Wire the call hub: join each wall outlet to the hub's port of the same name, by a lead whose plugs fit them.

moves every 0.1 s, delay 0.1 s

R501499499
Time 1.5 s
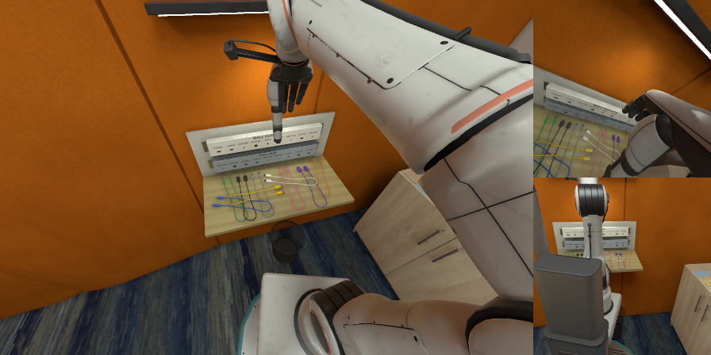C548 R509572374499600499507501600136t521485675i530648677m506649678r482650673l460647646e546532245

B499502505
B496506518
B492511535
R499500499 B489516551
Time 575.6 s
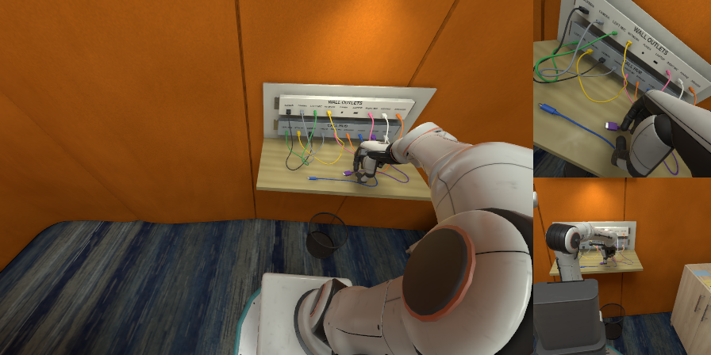C548 R590627370496600504511496599003t525549654i526585656m509562606r486557593l470555585e537531252

hold
R500499499
R500499499500500500500
hold
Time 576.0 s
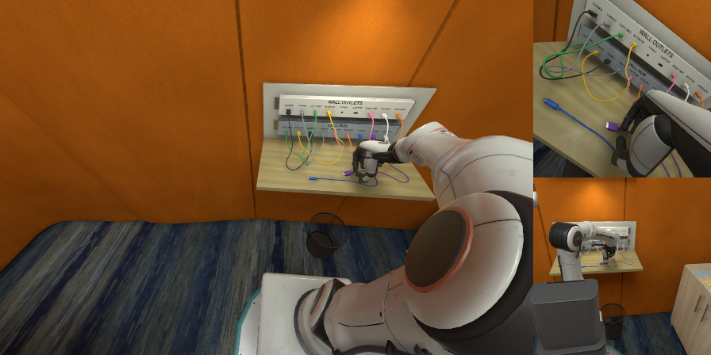C548 R590627371496600504505497600003t525549654i526585656m509562606r486557593l470555585e539531255

R500500501500499500500
R501504506500495500500
R502509512500490500500
R502512515500487500500
R502510514500488500500
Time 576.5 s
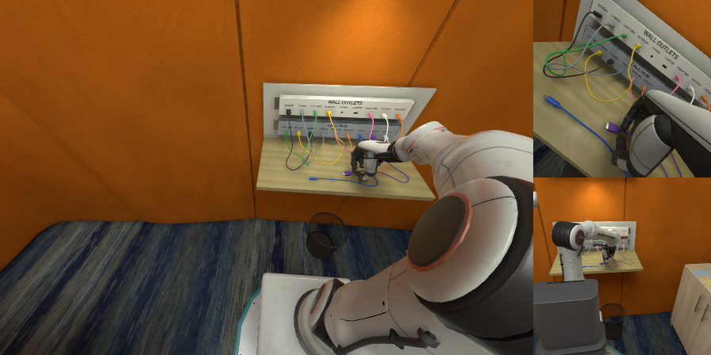C548 R590629373496600503500497600003t525549654i526585656m509562606r486557593l470555585e542531260

R502509511501490501500
R502509508501493501500
R501509504
R500507501500499500500
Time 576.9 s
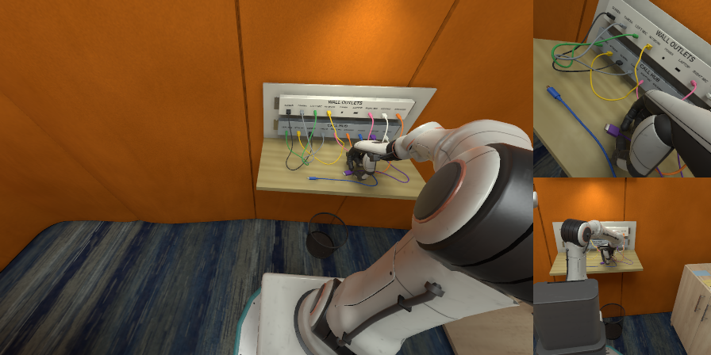C548 R591634379495600503482497598003t525549654i526585656m509562606r486557593l470555585e548532268

hold
hold
Rt500502501i500498501
Rt500505501i500496501
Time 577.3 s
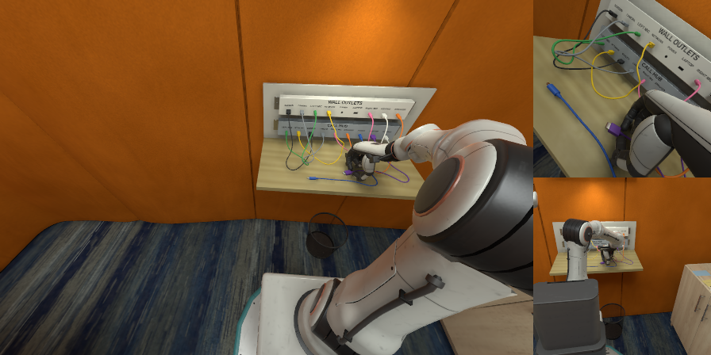C548 R591636379495600503481496598003t525549654i526584656m509562606r486557593l470555585e549532269

Ri500496500
Rt500504500i501495500
Rt500503500i501495500
Rt500503500i500495500
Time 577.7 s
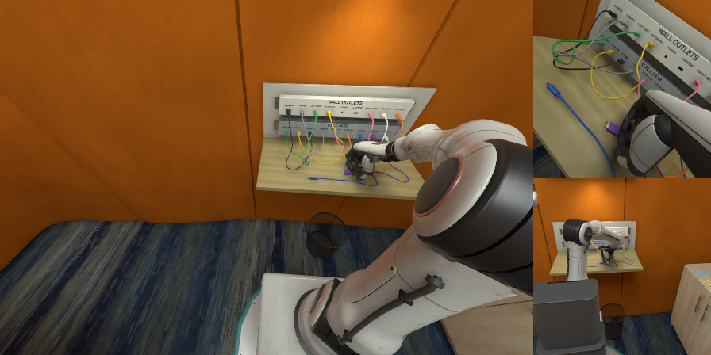C548 R591635379495600503481496598000t525554655i526581656m509561606r486557593l470555585e549532269

Rt500503500i500495500
Rt500501499i500498499m500500499l500500499
Rt500503498i500496498m500500497r500501497l500501497
Rt500504498m500500496r500500496l501501496
Ri501496499m500500496r500500496
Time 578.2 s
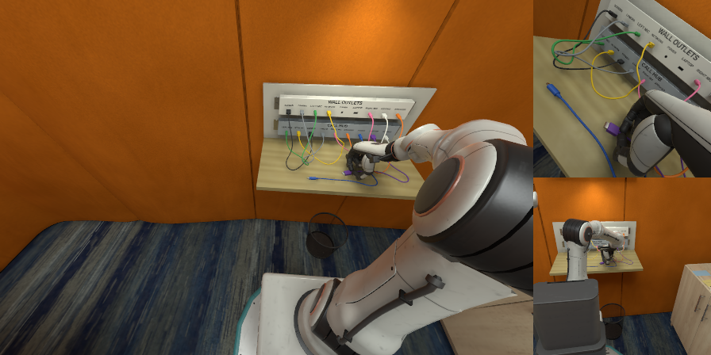C548 R591635379495600503481496598000t524555654i526577656m509561603r486557592l469556583e549532269

Rm500500496r500501497l500500497
hold
hold
R499496499
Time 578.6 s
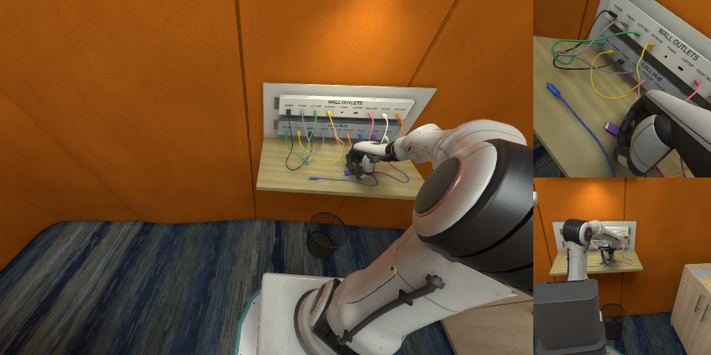C548 R591635379495600503481496598000t525555654i527576656m509562599r486558588l469556579e549532269

R499491498500501500500
R499486498501506500500m500501499r499500499
R498485498500511501500m500501498r499500498l501501499
R496485497500514501500r500501498
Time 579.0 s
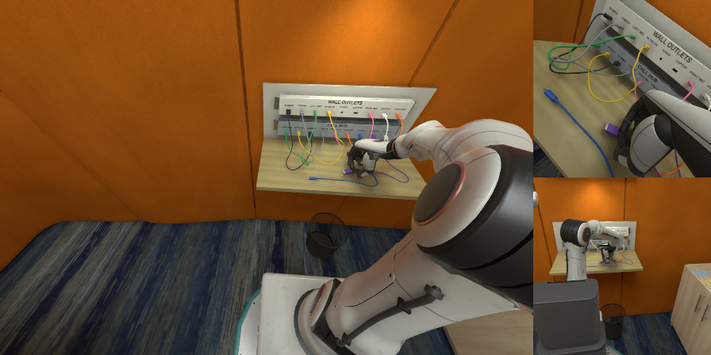C548 R591631379495600503487496599000t524556655i527576657m509562598r486558587l469556579e547532267

R495486497500517501500
R495486496500518500500
R496485497500519500500
R495485497500519501500
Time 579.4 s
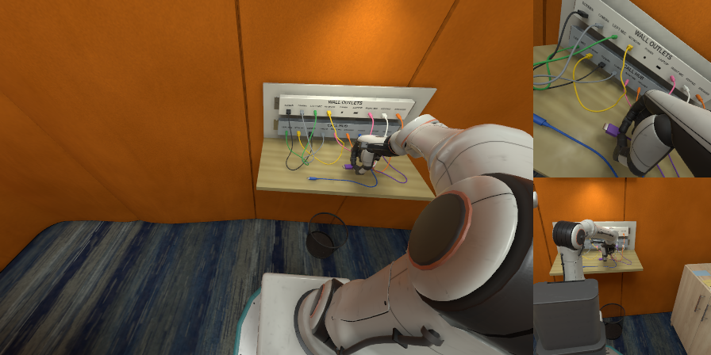C548 R589625378494600504513496599000t524556655i527576657m509563597r486559586l470557578e541531259

R496485498500519501500r500500501
R497486498500518501500m500500501
R497486499500518500500
R497486499500519500500
